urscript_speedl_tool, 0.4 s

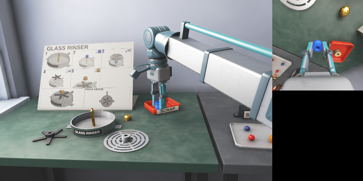R 65 290 784, 0 100 0, -51 0 86, 29. Base. Camera 362, -2 29 96, 100 6 0

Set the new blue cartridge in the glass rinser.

speedl(in_tool([0.196, 0.094, -0.076, 0.00, 0.00, 0.00]), a=5)
rq_move(255)
set_base([0.000, 0.000, 0.000])
